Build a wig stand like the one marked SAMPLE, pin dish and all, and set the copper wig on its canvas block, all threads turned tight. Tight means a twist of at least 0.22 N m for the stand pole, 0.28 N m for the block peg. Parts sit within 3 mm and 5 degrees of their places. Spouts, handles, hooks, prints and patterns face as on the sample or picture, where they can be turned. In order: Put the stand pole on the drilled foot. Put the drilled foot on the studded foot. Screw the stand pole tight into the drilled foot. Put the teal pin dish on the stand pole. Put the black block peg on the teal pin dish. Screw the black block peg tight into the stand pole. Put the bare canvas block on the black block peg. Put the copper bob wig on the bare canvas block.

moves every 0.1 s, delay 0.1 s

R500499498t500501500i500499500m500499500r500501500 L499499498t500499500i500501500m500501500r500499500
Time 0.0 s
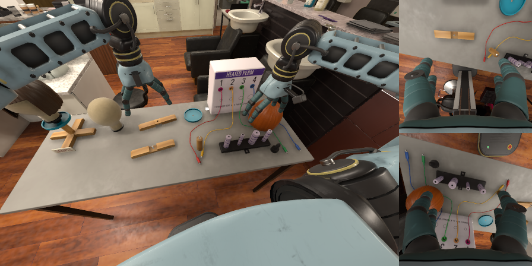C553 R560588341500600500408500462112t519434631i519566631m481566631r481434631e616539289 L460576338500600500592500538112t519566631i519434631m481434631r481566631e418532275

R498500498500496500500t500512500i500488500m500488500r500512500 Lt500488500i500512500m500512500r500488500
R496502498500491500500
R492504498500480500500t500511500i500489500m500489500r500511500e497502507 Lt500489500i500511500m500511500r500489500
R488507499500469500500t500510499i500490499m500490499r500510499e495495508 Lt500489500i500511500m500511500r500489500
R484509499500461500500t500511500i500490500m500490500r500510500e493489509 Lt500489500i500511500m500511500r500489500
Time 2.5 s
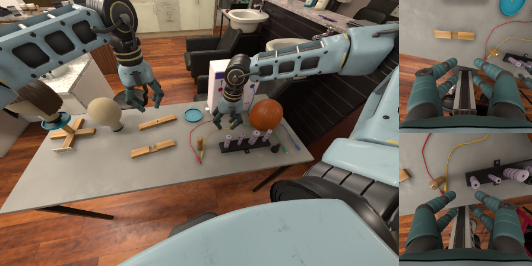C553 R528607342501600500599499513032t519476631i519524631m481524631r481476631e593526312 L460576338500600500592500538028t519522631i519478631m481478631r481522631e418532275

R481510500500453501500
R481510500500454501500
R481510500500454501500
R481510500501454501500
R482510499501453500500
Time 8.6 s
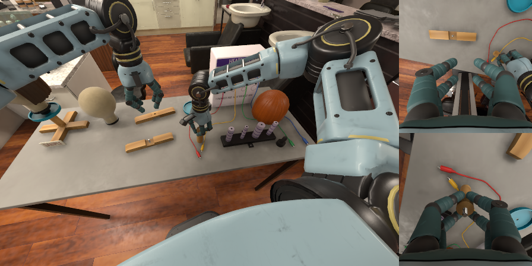C553 R503617343500600500432500574001t519492630i519509629m481509629r481490630e572531324 L460576338500600500592500538028t519522631i519478631m481478631r481522631e418532275

R500482499
hold
hold
hold
hold
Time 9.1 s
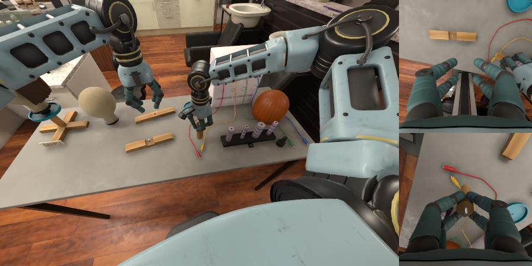C553 R503611343500600500432500574001t519492630i519509629m481508629r481490630e572529323 L460576338500600500592500538028t519522631i519478631m481478631r481522631e418532275

R500498498 L500498498
R500493498e499497501 L500493498e501495501
R500486499e499489501 L500486498e501488501
R500478499e499481501 L500478498e501479501
R500471499e499474500 L500471498e501474501
R500465498e499471500 L499465498e502470500
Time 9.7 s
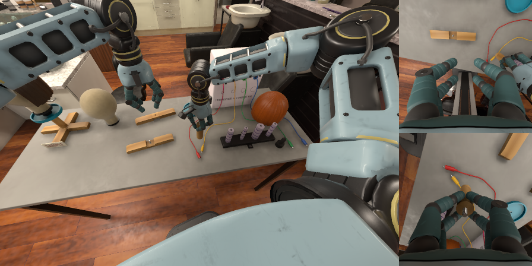C553 R503610343500600500432500574001t519492630i519509629m481508629r481490630e573528323 L460576338500600500592500538028t519522631i519478631m481478631r481522631e418530275

R500466498e499471500 L499466499e502471501
R500468498e498471500 L499468499e502471501
R500471499e498472501 L500471499e501473501
R499472499e497472501 L500472499e501472501
R499471499e498472501 L500471498e501472501
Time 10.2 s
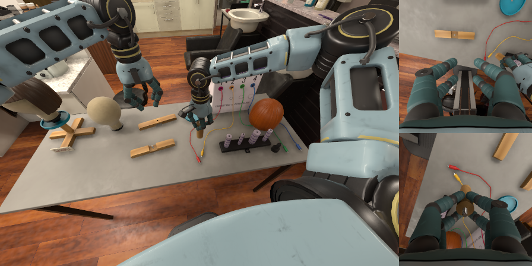C553 R503609343500600500432500574001t519492630i519509629m481508629r481490630e573528323 L460574338500600500592500538028t519522631i519478631m481478631r481522631e418530275

R499471498e498472501 L500472498e501472500
R500471498e498473501 L499472498e501473500
R500472498e498474501 L499473498e501474501
R500472499e498474501 L499472498e501474501
R500473499e498474501 L500473498e501474501
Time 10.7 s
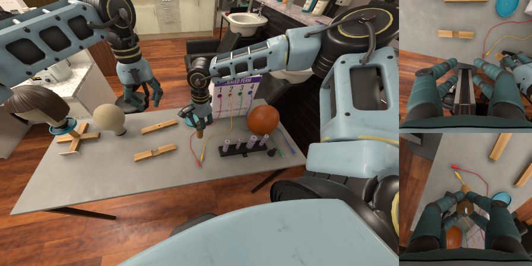C553 R503609343500600500432500574001t519492630i519509629m481508629r481490630e573528323 L460574338500600500592500538028t519522631i519478631m481478631r481522631e418530275

R500476499e497475502 L500477498e500475501
R500483498e497480502 L500483498e500480501
hold
hold
R500498499
